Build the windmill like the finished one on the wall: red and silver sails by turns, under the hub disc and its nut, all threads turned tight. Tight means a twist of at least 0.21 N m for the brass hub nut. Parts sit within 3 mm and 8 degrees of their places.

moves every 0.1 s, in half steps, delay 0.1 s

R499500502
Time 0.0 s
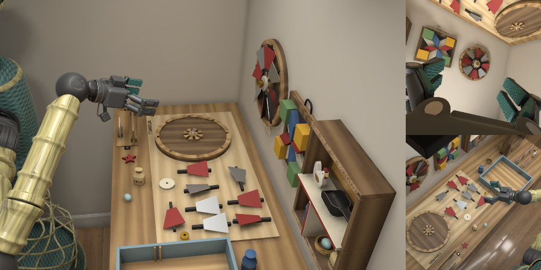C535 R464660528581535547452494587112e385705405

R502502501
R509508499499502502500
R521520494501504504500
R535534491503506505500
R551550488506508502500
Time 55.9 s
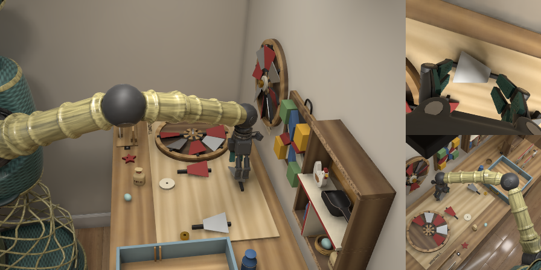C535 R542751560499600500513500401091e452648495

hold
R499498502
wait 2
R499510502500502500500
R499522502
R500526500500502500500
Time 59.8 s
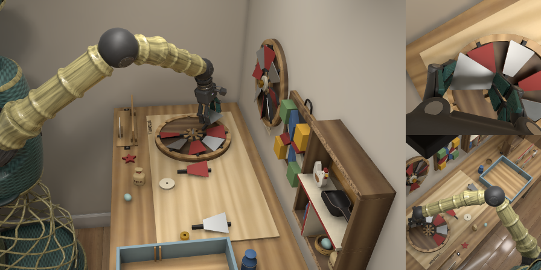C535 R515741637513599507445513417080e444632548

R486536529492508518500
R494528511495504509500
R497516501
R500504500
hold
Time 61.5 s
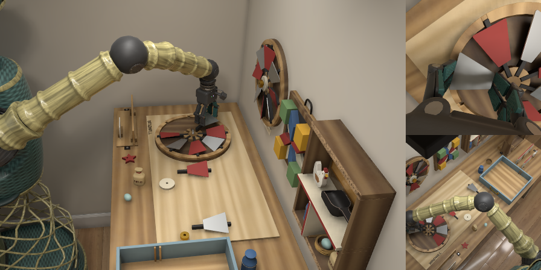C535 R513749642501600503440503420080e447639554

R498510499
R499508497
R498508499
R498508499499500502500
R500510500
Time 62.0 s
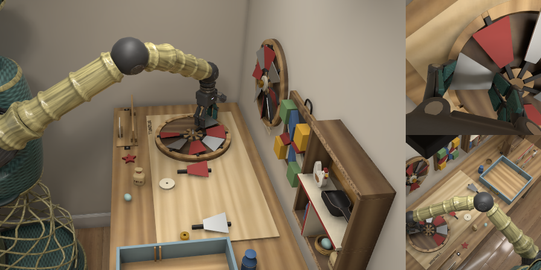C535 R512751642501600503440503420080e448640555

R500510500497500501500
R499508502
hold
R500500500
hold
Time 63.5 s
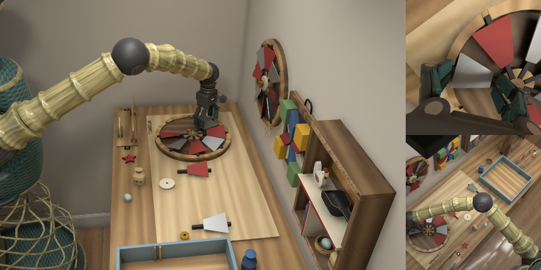C535 R513750641502600503439504421091e447637552

R493462445515518473500e454420442
R493468422520524473500
R490476399519530475500
R488484384517534482500
R488490380511536493500e446440454
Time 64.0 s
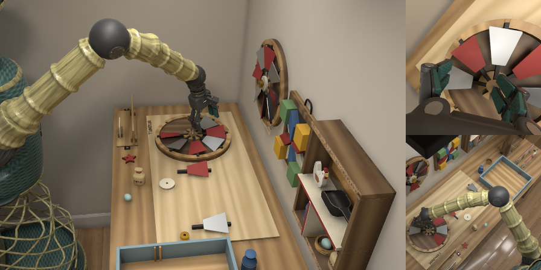C535 R511742621527595515427531439091e430614538

R488498378506536502500e459458452
R488504378504538506500e468470451
R486506379500538513500e483484444
R485510383494536523500
R487516394492532531500
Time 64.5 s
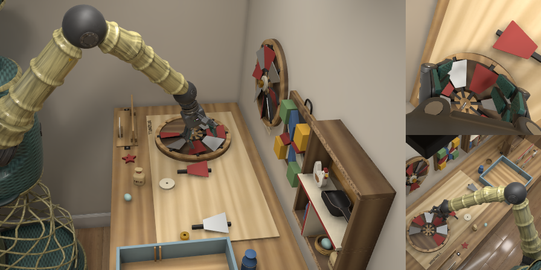C535 R506742587527596510409529470091e423606522

R490524410490526537500
R492526436491520533500e534538456
R494528460494512525500
R496524480495506515500
R497518495
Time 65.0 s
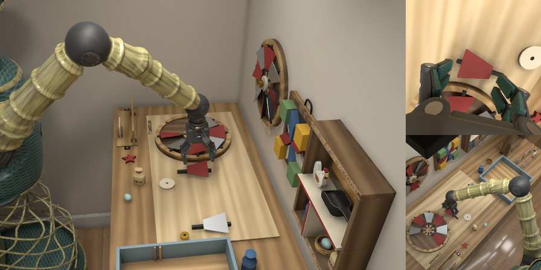C535 R504749568502600502401502488091e430614511

R499508502
hold
hold
R500512500499502502500
R500522500
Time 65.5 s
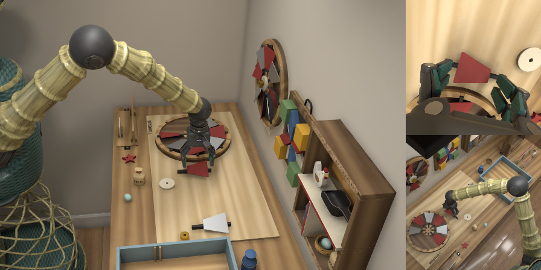C535 R504751568501600501401501488091e431615513

R500526500
R498524499
R497516501
R499510502
hold
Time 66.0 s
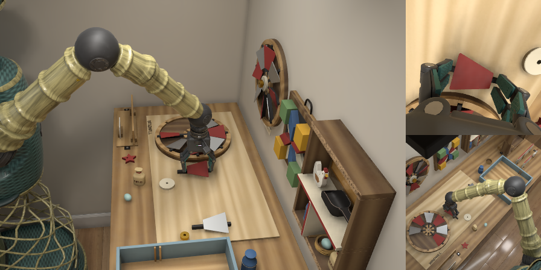C535 R504757568500600500401500489091e433617515

hold
hold
R500500500501500498484
hold
hold
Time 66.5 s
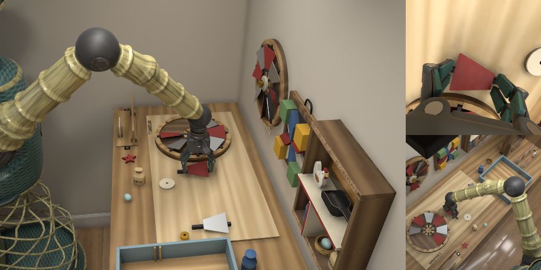C535 R504757568500600501401500489080e433617515

hold
hold
hold
R500484500e497496491
R499466502e487486487
R499446510502494494500e472472490
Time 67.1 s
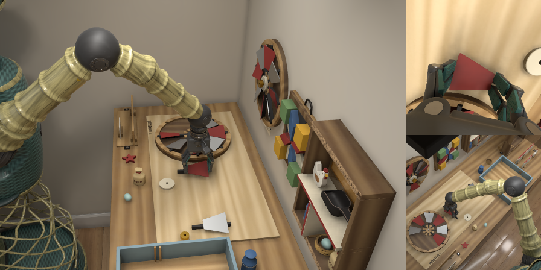C535 R504755567500600501401501489080e432616513

R497434522503488486500e460462495
R494436542504476476500e453456503
R493446563506466468500e453458516
R493460584505454468500e462466531
R490472598499444470500e477476543
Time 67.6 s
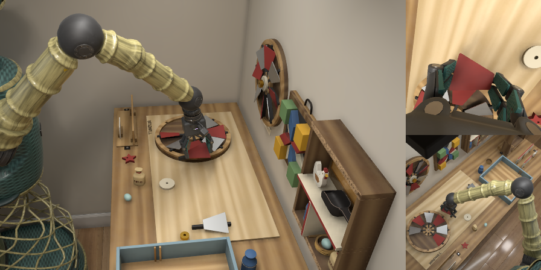C535 R503739579520598507408521468080e421605516

R488486606495440477500e499494542
R486494609492440485500e516512533
R486500609491438490500e530524529
R486504609488438492500e537530529
R486506609487438494500e542538531
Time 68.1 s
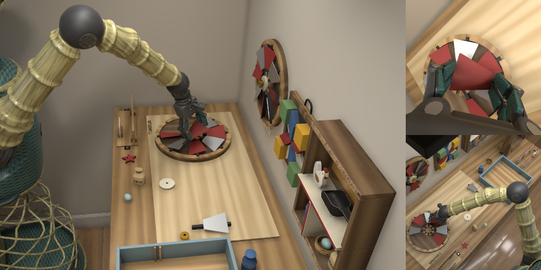C535 R500736608530594515445530422080e425608527

R484510609486440497500e548546533
R485514607483440507500e563564532
R485518601478442514500e569578538
R488522585478450520500
R490526568479460525500
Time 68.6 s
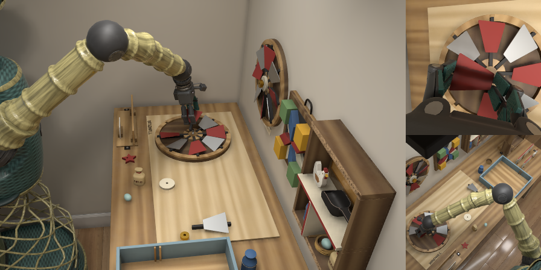C535 R496740637516598512496512401080e441626539

R490528547484472522500
R493530527489482515500
R496524511495492509500
R499516502
R501508498
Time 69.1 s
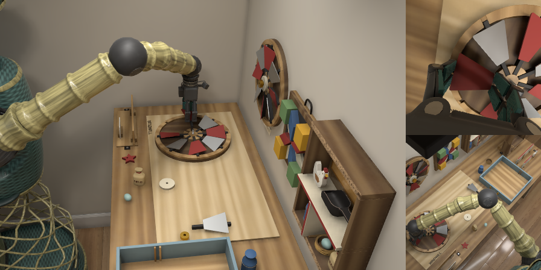C535 R494747646499600502515502401080e448638548

hold
hold
hold
R501504503
R501508503499502502500
R501510503e506510502
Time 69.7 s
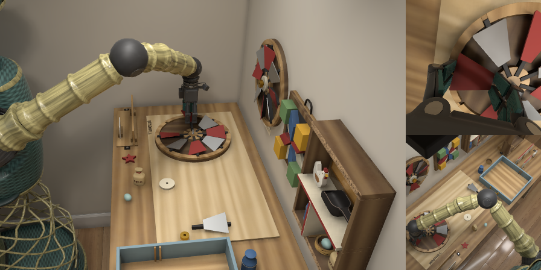C535 R494749646499600502514502401080e448638548

R500510500e506508500
R499508497e504506499
R499508497e502504501
R500508500498500499500e501504504
R500508500
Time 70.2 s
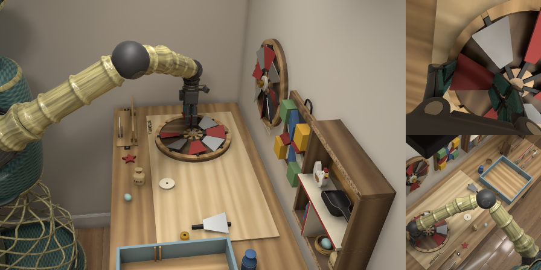C535 R495751646498600502514502401080e449640549

R500510500498500499500
R500510500498500499500
hold
hold
hold
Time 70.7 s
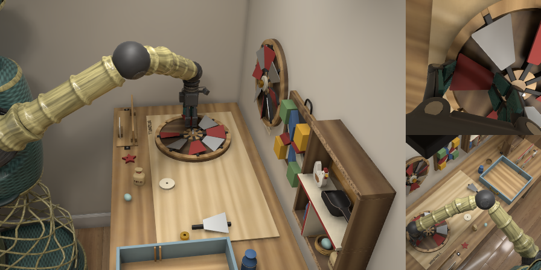C535 R495753646499600500514500401080e450641550

hold
R499502502498500499511
hold
hold
hold
R498494499
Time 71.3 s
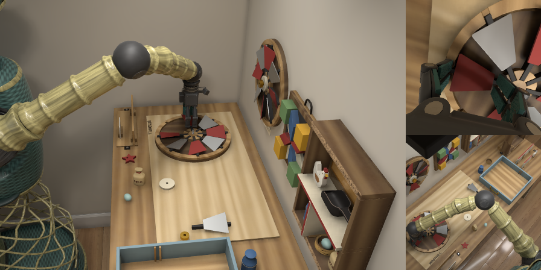C535 R495754646499600499514500401091e449641551

R500486500
R499476496503502497500
R503466486508504490500
R507462467515510482500e477450448
R512464447519516475500e467436430
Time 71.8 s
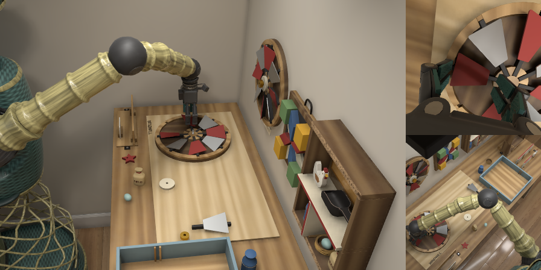C535 R495747643507600505510505401091e446633544

R515472425522522474500e453426425
R517478406521528475500e444424428
R519482393517532480500e446434435
R519488386511534491500e455450440
R521496382506534500500e467466442
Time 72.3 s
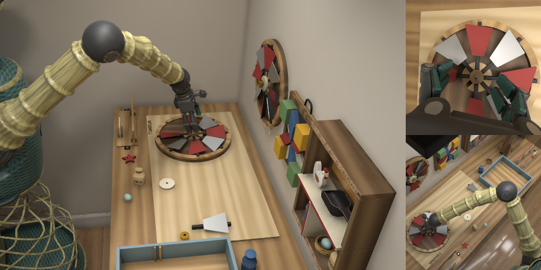C535 R500741616529594517485522404091e432615525

R520498384503534503500e473476442
R520498384503534503500e475482443
R518498384503534503500e474484445
R520498384503534503500e476486447
R520500384503534503500e477488450
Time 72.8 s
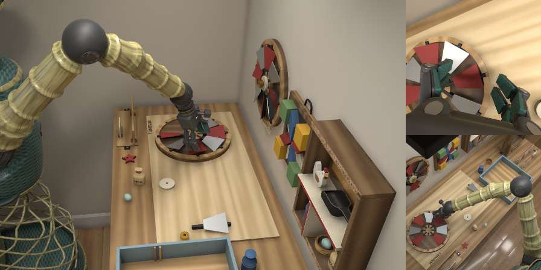C535 R505741584531594512455526415091e425610508

R520500384504534501500e476490452
R520498384502534501500e476490454
R518498384501534503500e477494456
R520498384504534501500e477496456
R520498384504534501500e479496457
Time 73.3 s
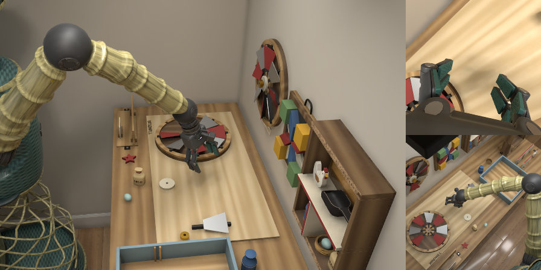C535 R511741551533594506429529435091e418608494

R520498384504536501500e482498460
R519500386502536501500e482502460
R519502386501534503500
R519504386503534509500
R519510388504532520500e506538432
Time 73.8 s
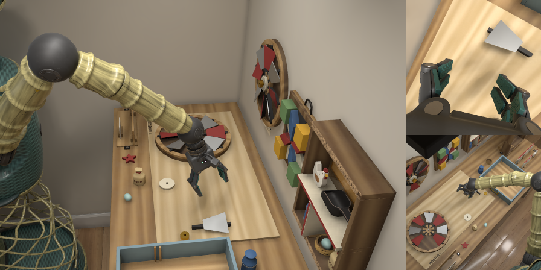C535 R516741519530595499411527463091e414611480

R515518399505530529500e520554429
R512524415504526533500e529558444
R507526441502518530500e534552467
R505528466502510524500
R504524482501506515500
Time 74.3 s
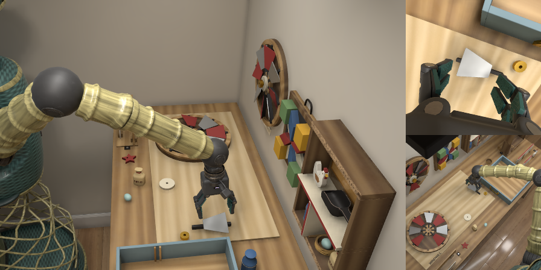C535 R519748499503600500401503483091e421625466

R500518494
R497508501
R497500501
hold
hold
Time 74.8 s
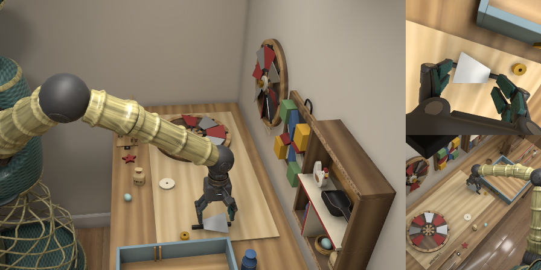C535 R519751497500600500401500485091e423627466

hold
R499498502
hold
R499498504
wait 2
R499498502
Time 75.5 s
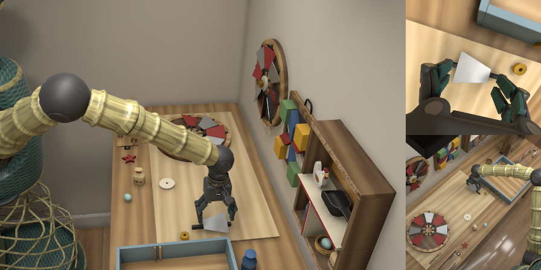C535 R519751498500600500401500485091e423627467

hold
R499500502
R500510500
R502520501
R502526501
R499524502
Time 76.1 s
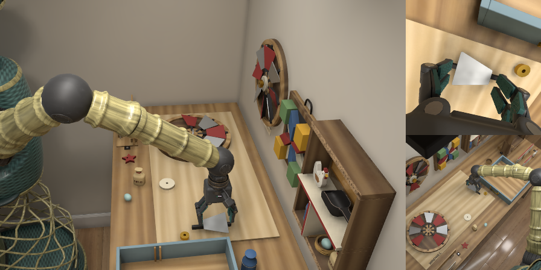C535 R519755498500600500401500485091e425628467

R497516501
R497508501
R500502500
Re498506493
hold
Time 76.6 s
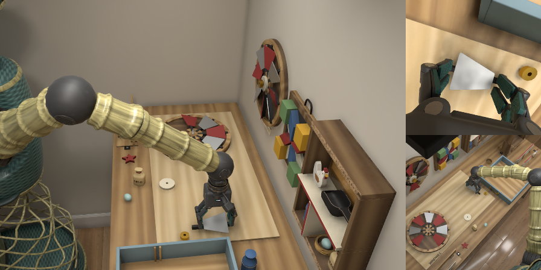C535 R519757498500600500401500485091e426630467

hold
R499498502500502500484
hold
hold
hold
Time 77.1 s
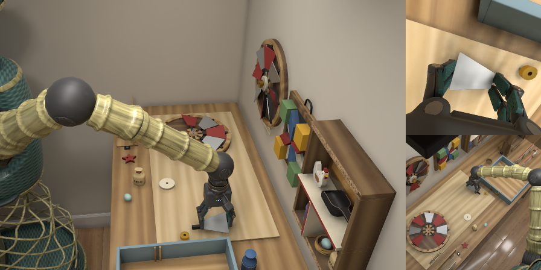C535 R519757498500600500401500486080e426630467

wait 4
R498500499
hold
hold
R500486500
R499468502501498498500
R496446511498494493500
R492432525496488486500e461454504
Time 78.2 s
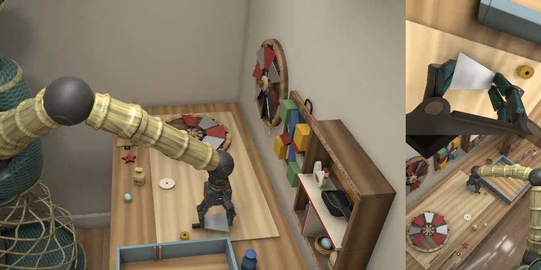C535 R519753498501600501401501485080e422626467

R488434547494480475500e452444511
R481446568494470468500e451438526
R474462588491458470500e461442542
R471474606490450473500e472450552
R467488616489446484500e490466549
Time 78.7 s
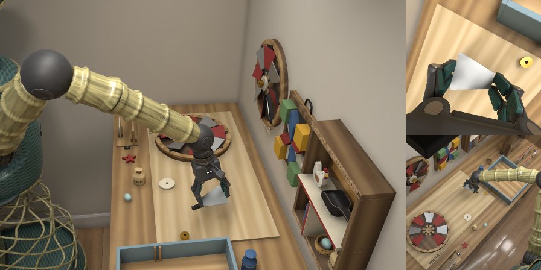C535 R514739516527596498413523456080e411610476

R464496619490444492500e506484540
R466504619490444499500e514496532
R466506619489444501500e522506529
R464506619489444501500e526508530
R464506619490444499500e529508533
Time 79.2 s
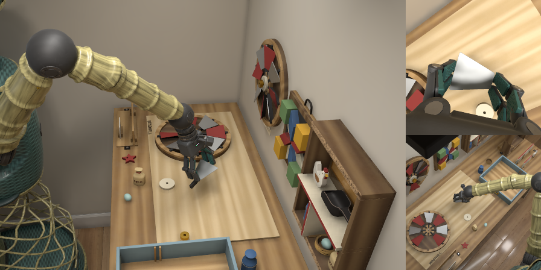C535 R505738548532595503450520416080e415608488

R464506619490442499500e530510536
R464508619490442499500e533512541
R466508619490444499500e534514543
R466506619491444497500e535516548
R466506619491444497500e534518549
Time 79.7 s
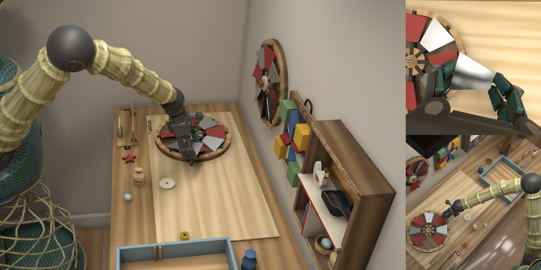C535 R495740582530595510502510400080e424611502

R466506619492444497500e535520554
R466506619492444497500e536524555
R464506619490444499500e541530554
R465504615485446508500e552548553
R467504611482448517500e559562556
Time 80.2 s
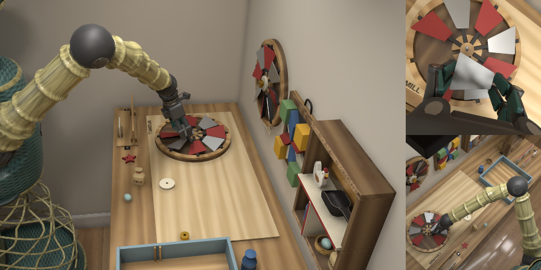C535 R485742614525596514553499415080e435618518

R472508594481454525500
R477514575480462527500
R483518551486474523500
R487520532490486516500
R494518511495494509500
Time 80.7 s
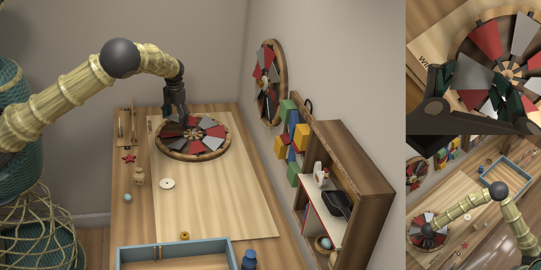C535 R479745635501600503579501439080e447633533

R499514502
R500508500
hold
hold
hold
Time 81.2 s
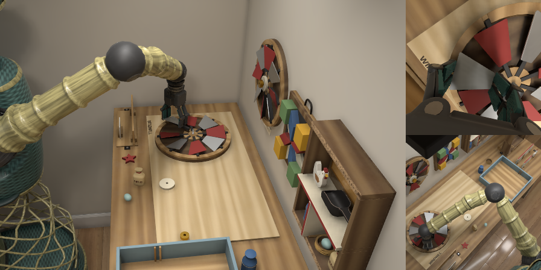C535 R478748636498600501580502440080e448634534

hold
R500504500
R498508499500502500500e507508498
R498508499
R500508500
R500508500
